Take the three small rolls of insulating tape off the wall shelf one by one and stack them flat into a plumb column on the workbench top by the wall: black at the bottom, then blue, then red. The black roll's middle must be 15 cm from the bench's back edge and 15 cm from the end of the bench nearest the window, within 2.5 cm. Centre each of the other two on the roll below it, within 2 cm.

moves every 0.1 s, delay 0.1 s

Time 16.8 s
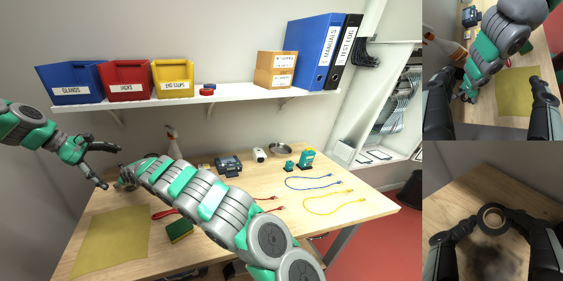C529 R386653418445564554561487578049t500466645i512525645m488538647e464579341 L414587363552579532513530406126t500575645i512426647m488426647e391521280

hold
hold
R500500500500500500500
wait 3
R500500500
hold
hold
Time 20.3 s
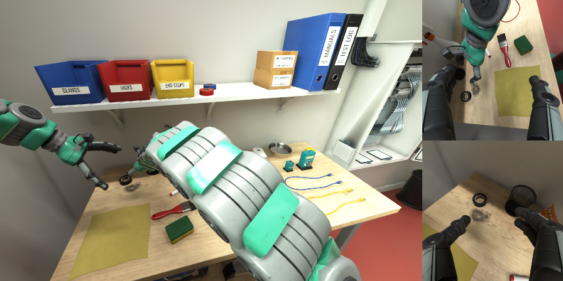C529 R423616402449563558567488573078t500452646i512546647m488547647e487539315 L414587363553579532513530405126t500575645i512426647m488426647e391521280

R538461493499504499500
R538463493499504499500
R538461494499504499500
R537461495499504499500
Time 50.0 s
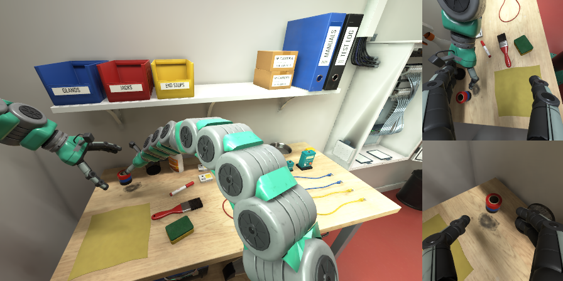C529 R411619404433564537539487591081t500451646i512548646m488548646e496544337 L414587363552579532513530406126t500575645i512426647m488426647e391521280

done
